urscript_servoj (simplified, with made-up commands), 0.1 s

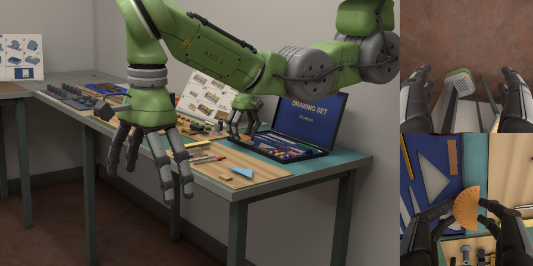R joints 29 12 20 67 140 125 51, 495 -407 38, 3 6 -100, 54 84 7, 43, tips 18 -30 147, 18 30 147, -18 29 147, -18 -30 147. L joints 54 -18 87 46 114 155 -143, 320 530 217, 0 0 -100, 92 -38 0, 126, tips 18 74 147, 18 -74 147, -18 -74 147, -18 74 147. Torso joints 776. Base. Camera -54 1159 495, 40 -88 -26, -91 -42 3
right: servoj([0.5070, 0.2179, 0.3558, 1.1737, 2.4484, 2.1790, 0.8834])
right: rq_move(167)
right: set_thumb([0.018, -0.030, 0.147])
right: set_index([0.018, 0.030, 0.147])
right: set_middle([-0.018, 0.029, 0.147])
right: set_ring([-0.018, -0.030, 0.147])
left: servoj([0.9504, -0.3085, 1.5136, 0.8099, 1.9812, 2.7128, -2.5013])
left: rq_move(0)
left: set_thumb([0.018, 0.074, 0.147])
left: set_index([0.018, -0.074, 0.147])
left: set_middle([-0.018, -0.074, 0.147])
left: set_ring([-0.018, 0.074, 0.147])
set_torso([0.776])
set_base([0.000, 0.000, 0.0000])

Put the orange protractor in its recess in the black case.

right: servoj([0.5510, 0.2957, 0.3131, 1.1054, 2.4882, 2.1087, 0.8838])
right: rq_move(198)
right: set_thumb([0.018, -0.025, 0.146])
right: set_index([0.018, 0.024, 0.145])
right: set_middle([-0.018, 0.022, 0.145])
right: set_ring([-0.018, -0.022, 0.145])
set_base([0.000, 0.000, 0.0001])
